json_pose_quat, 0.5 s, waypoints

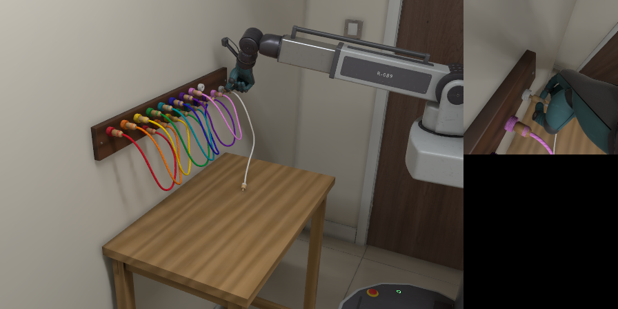R 770 23 270, 44 30 -84, -1 -94 -34, 0, tips 17 36 106, 19 58 103, 7 32 69, -8 29 63, -17 31 56. Base. Camera 92 1529 784, 37 -83 -42, -91 -41 1
{"arm": {"position": [0.770, 0.023, 0.270], "rotation": [0.166, -0.959, 0.043, -0.224], "gripper": 0.000, "thumb": [0.017, 0.036, 0.106], "index": [0.019, 0.058, 0.103], "middle": [0.007, 0.032, 0.069], "ring": [-0.008, 0.029, 0.063], "little": [-0.017, 0.031, 0.056]}, "base": [0.000, 0.000, 0.000]}

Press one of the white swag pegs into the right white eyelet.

{"arm": {"position": [0.782, 0.022, 0.273], "rotation": [0.166, -0.961, 0.040, -0.219], "thumb": [0.022, 0.066, 0.078], "index": [0.027, 0.031, 0.074], "ring": [-0.008, 0.029, 0.062], "little": [-0.017, 0.031, 0.057]}}
